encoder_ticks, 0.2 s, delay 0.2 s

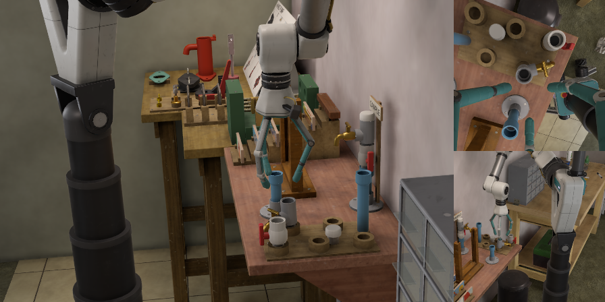R joints -46 122 6 128 -99 42 98, 283 -314 928, -1 2 -100, -75 66 2, 65, tips 0 -39 199, 33 20 199, -34 20 199. Torso joints 476. Base. Camera -636 -1492 1550, 52 78 -35, 82 -57 -5
1520,3436,2120,3504,924,2523,3166,65,0,-39,199,33,20,199,-34,20,199,476,0,0,2048

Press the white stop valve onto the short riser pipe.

1679,3403,1823,3518,818,2426,2856,65,0,-39,199,34,20,199,-34,20,199,477,0,0,2048
